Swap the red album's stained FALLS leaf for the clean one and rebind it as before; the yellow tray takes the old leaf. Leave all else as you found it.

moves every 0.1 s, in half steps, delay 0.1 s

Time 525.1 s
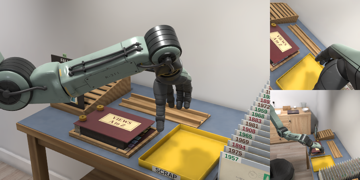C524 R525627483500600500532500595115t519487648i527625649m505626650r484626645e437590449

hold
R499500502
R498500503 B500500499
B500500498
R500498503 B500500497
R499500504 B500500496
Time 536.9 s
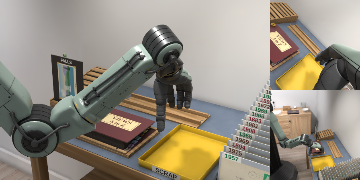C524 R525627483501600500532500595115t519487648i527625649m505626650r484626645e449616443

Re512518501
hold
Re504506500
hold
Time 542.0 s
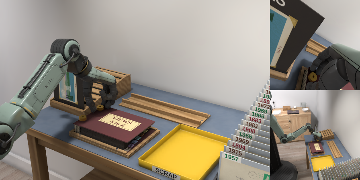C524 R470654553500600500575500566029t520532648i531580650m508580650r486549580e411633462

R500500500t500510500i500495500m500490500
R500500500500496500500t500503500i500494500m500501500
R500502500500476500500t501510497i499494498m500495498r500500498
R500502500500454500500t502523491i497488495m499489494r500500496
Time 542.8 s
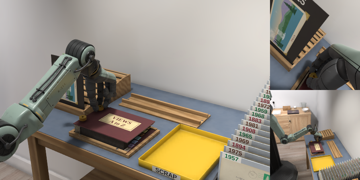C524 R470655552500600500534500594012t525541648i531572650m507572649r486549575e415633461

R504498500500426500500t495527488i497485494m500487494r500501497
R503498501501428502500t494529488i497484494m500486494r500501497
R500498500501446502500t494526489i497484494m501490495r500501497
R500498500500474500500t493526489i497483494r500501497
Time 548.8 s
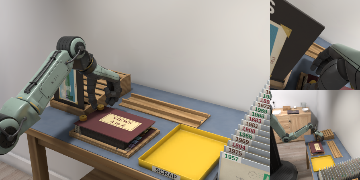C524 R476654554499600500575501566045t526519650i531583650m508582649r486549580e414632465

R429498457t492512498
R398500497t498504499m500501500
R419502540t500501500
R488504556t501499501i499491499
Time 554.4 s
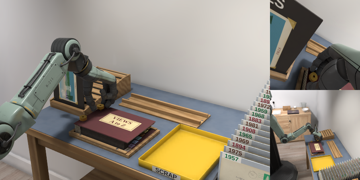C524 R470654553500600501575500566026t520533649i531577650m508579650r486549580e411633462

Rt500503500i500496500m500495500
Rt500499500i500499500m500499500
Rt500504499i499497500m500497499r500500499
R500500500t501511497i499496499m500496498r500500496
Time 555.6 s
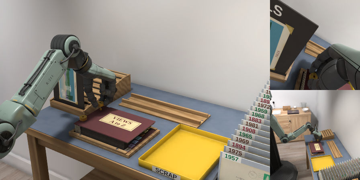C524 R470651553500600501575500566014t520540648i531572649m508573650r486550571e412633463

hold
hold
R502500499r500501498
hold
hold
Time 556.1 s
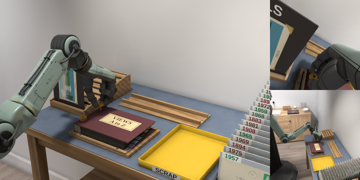C524 R471651553500600501575500566014t520540648i531572649m508573650r486551568e412633463

hold
R485496485
R467494471
R449494459
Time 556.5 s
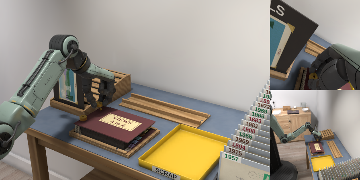C524 R469651551500600501575500566014t520540648i531572649m508574650r486551567e411633462

R435496457
R424504466
R416512483498498501500
R416522498498490501500
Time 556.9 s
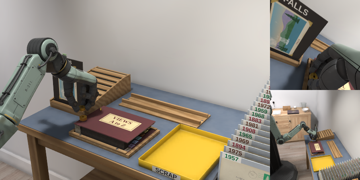C524 R451651543500600501575499566014t520540648i531572649m508574650r486551567e401637450

R419532510498480501500
R423538519500474500500
R431540522501472502500
R445536520501476502500
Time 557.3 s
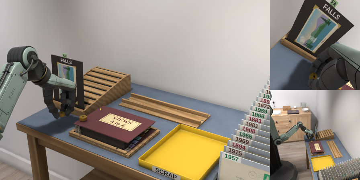C524 R436658545501600500564499577014t520540648i531572649m508574650r486551567e398637445

R460534513501482502500
R479530507
R493524503
R500514500
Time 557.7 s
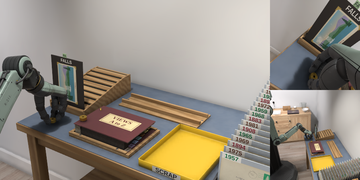C524 R429666548500600500556500583014t520540648i531572649m508574650r486551567e396638441

hold
R500500500
hold
Rt500509498i499495499m500494498
Rt500503499i500498499m500498499
Rt500499500i500501500m500501500
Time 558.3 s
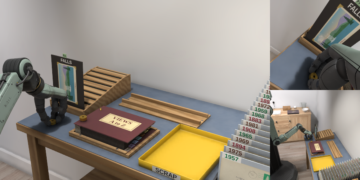C524 R429666548500600501556499583015t520539648i531572649m508574650r486551567e396638441

hold
Ri500501500m500501500
Rt500499500i500501500m500501500
Rt500497500i500503500m500503500
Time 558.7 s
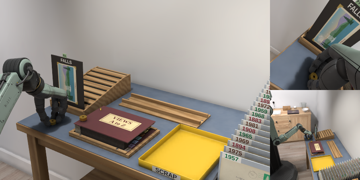C524 R429666548500600501556499583018t520538648i531574649m508575650r486551567e396638441

Rt500492500i500508500m500508500r500499504
Rt500492500i499509500m500508500r500499506
Rr500499507
Rr500499507
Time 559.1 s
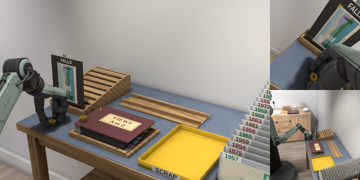C524 R429666548500600501556499583034t520530648i531582649m508583650r486550572e396638441

Rr500499506
R500498500r500499504
R500484500r500499502
R502466499r500499501
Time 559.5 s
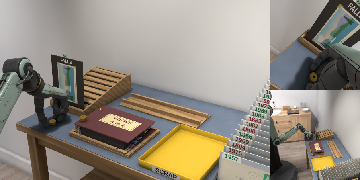C524 R429666548500600501556500583036t519529648i531584649m508584650r487549579e396638442

R509454496500502500500
R518450492500504500500
R533446485500508500500
R545448478498514501500
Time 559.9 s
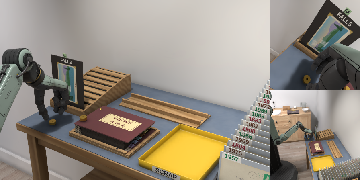C524 R431656547500600501557499582036t520529648i531584649m508584650r487548579e398637445

R556458473498516501500
R561470471500516500500
R567484468499516498500
R571496467499518498500
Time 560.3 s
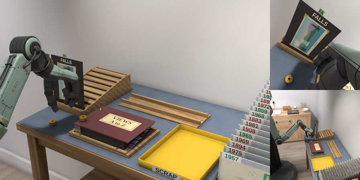C524 R442648541499600501566500576036t520529648i531584649m508584650r487548579e400637448

R563502470500516500500
R550504476500514500500
R532514484499508498500
R516524493
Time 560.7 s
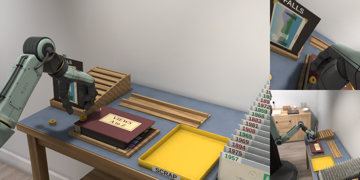C524 R456648535499600501574500567036t520529648i531584649m508584650r487548579e402637447

R505530498
R502530499
R499520498
hold
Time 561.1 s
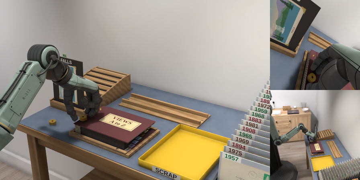C524 R458654534500600501575500566036t520529648i531584649m508584650r487548579e400637444

hold
Rm500498500
R501500502t500504501i500496501m500494500
Rt500508501i500493501m500491500
Rt500510500i500490500m500490500
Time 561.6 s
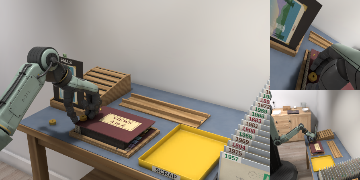C524 R458654534500600501575499566034t520529649i531583650m508582650r487548579e400637444

Rt500511500m500494500
Rt500505500i500493500m500499500
Rt500501499i500499500m500498499
Rt501513495i499494497m500492496r500500498
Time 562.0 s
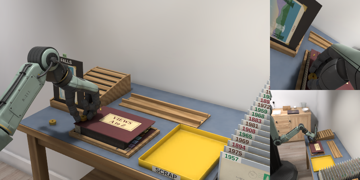C524 R458654534500600501575499566017t520538650i531574650m508575651r487548579e400637444

Rt503525490i498488495m499485494r500500496
Rt504534486i497483494m499482492
Rt503532486i497484494r500500496
Ri497483494r500500497
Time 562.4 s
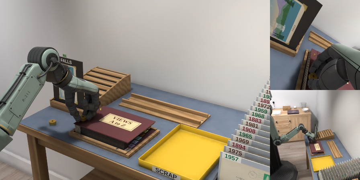C524 R458654534500600501575499566013t520541648i531573650m507572649r487548576e400637444

Rr500500497
Rt503531487r500501497
R501500502500496500500
R501500502500478500500r500501497
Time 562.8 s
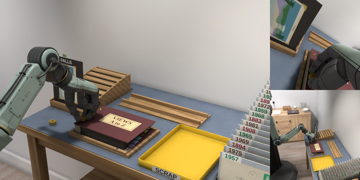C524 R458654534500600501575499566012t520541648i531573650m507572649r487549572e400637444

R502500499500456500500
R502500499500440500500m500486493r500501498
R501500502500432500500
R498500501500430500500t497532486i497482493m500488494r500502498
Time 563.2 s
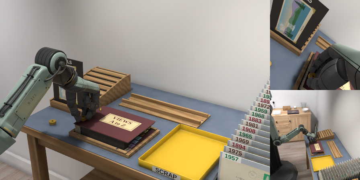C524 R459654534500600500553500585012t524541648i531574650m507570649r487550569e401637444

R500500500500426500500
R500500500500426500500
R503500501500428500500
R503500501501444502500
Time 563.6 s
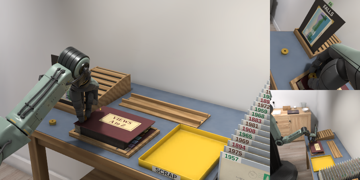C524 R458654534500600501501499600012t520541648i531573650m507571649r487552567e409636449

R503500501499472503500
hold
R500500500
hold
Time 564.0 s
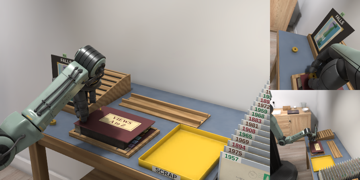C524 R459654534499600500475500597012t519541648i531572650m507572649r487552567e415634453

Rt501518494i498491497m500492497
R500498500t500502500i500499500m500499500
Rt500499500i500501500m500500499
R500498500m500500499
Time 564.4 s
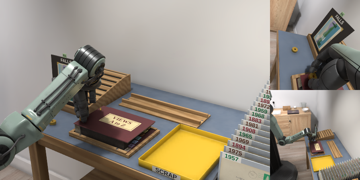C524 R459654534499600500475500597014t519540648i532573650m507573650r487552567e415634453

R500498500500516500500t500500499i500501499m500500499
R500498500500550500500i500501500m500501500
R497500499499574498500t500496500i500504500m500504500
R497500499499576498500t501491500i499508500m501508500r500498505
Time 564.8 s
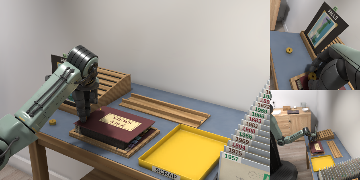C524 R459654534499600500500500600018t519538648i532576650m507574649r487552567e411635451

R497500499502572499500t501489501i499510500m501509501r500499506
R498500501502570499500t500494500i499505500r500499506
R498500501499570498500t500498500r500499507
R498500501499570498500
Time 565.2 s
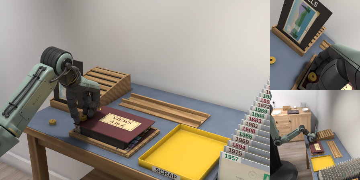C524 R458654534499600501553500585037t519529648i531585650m507583650r487550574e402637445

R484500488499550498500i500499500r500499505
R463500470
R451500493500504500500
R445502533t500500501m501496499
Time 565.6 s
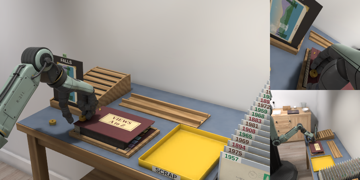C524 R454653531501600501575498566042t519529648i532589651m507591652r487549580e398638441

R492506552i499495499m502489497
R570510544i500499500m501485496
R603504505m500494498
R582500457m500500501
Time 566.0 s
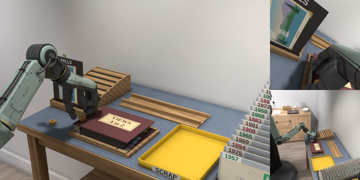C524 R459654540500600500575500566036t521527649i531583650m508581649r487549580e402637448

R509498441t493505499m500503501
R430498454t490514498
R398502497t498505499
R417502541t500501500
